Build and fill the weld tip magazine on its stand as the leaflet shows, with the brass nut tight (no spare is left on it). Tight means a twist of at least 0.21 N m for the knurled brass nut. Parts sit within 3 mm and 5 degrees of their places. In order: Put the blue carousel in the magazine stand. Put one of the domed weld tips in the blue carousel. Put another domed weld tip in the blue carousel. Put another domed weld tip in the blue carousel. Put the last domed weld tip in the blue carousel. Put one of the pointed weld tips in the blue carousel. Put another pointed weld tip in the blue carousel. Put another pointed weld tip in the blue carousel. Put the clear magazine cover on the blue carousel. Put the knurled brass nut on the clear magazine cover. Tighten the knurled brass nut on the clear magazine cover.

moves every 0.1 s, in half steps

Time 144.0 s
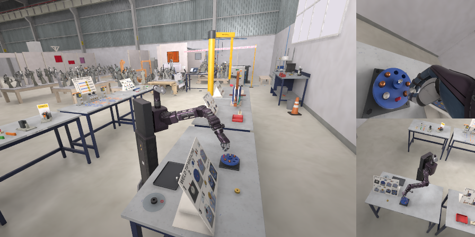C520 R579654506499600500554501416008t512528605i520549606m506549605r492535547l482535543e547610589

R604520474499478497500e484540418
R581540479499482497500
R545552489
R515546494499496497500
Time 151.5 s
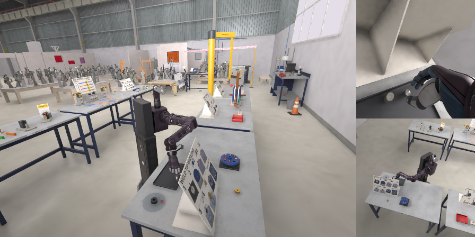C520 R491673468500600500523500403023t513522604i520557605m505557605r492533555l482533550e520617544

R500540496
R503530499
R501516503
hold
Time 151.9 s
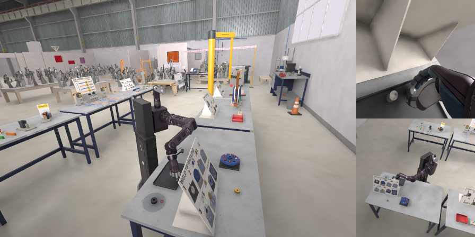C520 R491678467500600500523500403025t512521604i520558605m505558605r492533555l482533550e519619543

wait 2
Rt500505500i500495500m500495500
hold
Rt500505500i500495500m500495500
Rt500504500i500495500m500495500
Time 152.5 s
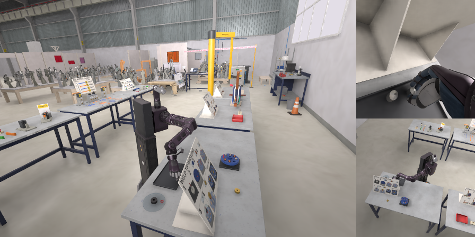C520 R491678467500600500523500403015t513525604i520553605m505554605r492533555l482533550e519619543

Rt500504500i500495500m500495500
Rt500504500i500494500m500495500
Rt500501500i499498500m500499500
Rt501506498i499497498m500498498
